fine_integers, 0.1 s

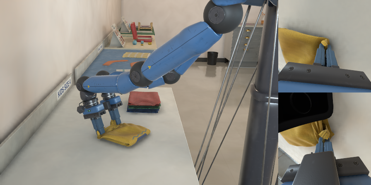R 521 -77 26, -34 10 -93, 90 -26 -36, 6. L 557 45 26, -35 10 -93, 89 -27 -36, 8. Base. Camera 89 1144 605, 24 -92 -31, -97 -26 2
52063,-7717,2592,-22689,-17002,3163,574,55707,4509,2576,-22666,-16926,3183,788,0,0,0

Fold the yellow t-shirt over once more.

52126,-7733,2755,-22687,-17004,3164,421,55714,4516,2740,-22695,-16947,3149,806,4,-12,0
